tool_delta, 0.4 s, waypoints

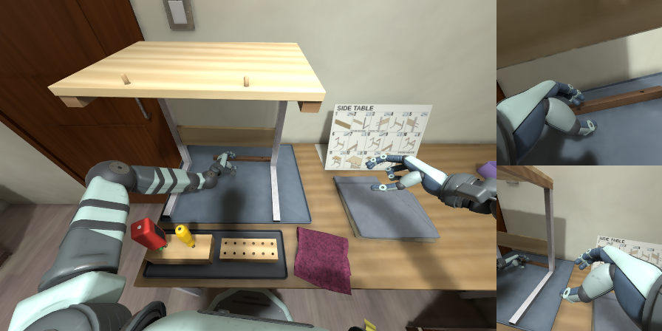R 309 319 254, -68 68 28, 20 -19 96, 50, tips 13 8 105, 20 71 105, 5 70 105, -9 34 56. L -67 579 546, 57 69 45, 25 38 -89, 42, tips 12 -12 105, 20 -66 106, 5 -66 105, -8 -34 55. Base. Head 6 48. Camera 620, 0 74 67, 100 0 0

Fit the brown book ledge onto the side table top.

R500500500500500500501t500501500i500500500m500500500r500500500 L489463529483497502501m501500500r500500500 B500500500
